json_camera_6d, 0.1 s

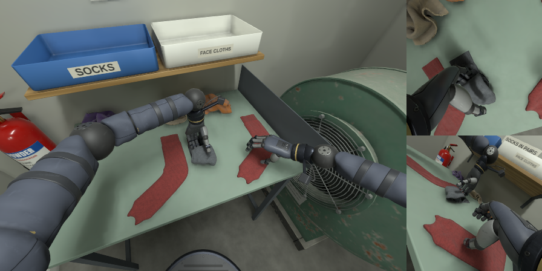R 209 77 656, -39 39 84, -73 -68 -2, 62, tips 15 8 124, 21 85 125, 4 85 125, -12 86 122, -28 88 109. L 6 53 685, 27 95 16, 31 8 -95, 87, tips 15 1 125, 21 -99 125, 4 -104 123, -13 -95 121, -28 -95 107. Base. Head 0 49. Camera 1401, 0 -66 -75
{"right": {"position": [0.209, 0.077, 0.656], "rotation": [-0.561, 0.622, -0.546, -0.732, -0.681, -0.023], "gripper": 0.062, "thumb": [0.015, 0.008, 0.124], "index": [0.021, 0.085, 0.125], "middle": [0.004, 0.085, 0.125], "ring": [-0.012, 0.086, 0.122], "little": [-0.028, 0.088, 0.109]}, "left": {"position": [0.006, 0.053, 0.685], "rotation": [0.911, -0.311, 0.269, 0.306, 0.076, -0.949], "gripper": 0.087, "thumb": [0.015, 0.001, 0.125], "index": [0.021, -0.099, 0.125], "middle": [0.004, -0.104, 0.123], "ring": [-0.013, -0.095, 0.121], "little": [-0.028, -0.095, 0.107]}, "base": [0.000, 0.000, 0.000], "head": [0.000, 0.849]}

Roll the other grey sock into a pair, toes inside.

{"right": {"position": [0.210, 0.077, 0.655], "rotation": [-0.561, 0.622, -0.546, -0.732, -0.681, -0.022], "gripper": 0.062, "thumb": [0.015, 0.007, 0.125], "index": [0.021, 0.085, 0.125], "middle": [0.004, 0.085, 0.125], "ring": [-0.012, 0.086, 0.122], "little": [-0.028, 0.088, 0.109]}, "left": {"position": [0.007, 0.052, 0.683], "rotation": [0.915, -0.301, 0.269, 0.337, 0.205, -0.919], "gripper": 0.087, "thumb": [0.015, 0.001, 0.124], "index": [0.022, -0.097, 0.126], "middle": [0.003, -0.104, 0.125], "ring": [-0.012, -0.095, 0.121], "little": [-0.028, -0.096, 0.107]}, "base": [0.000, 0.000, 0.000], "head": [0.002, 0.846]}
